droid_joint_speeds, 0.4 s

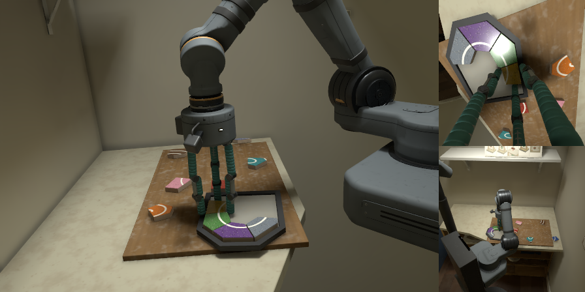R joints 7 -71 24 112 -14 52 68, 366 279 889, 0 0 -100, 31 95 0, 51. Torso joints 699. Base. Camera -141 721 1243, 70 -64 -33, -69 -72 -8

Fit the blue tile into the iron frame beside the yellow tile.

[-0.01, 0.01, -0.02, -0.01, -0.01, 0.04, -0.01, 0.60, 0.000, 0.000, 0.000, 0.000]
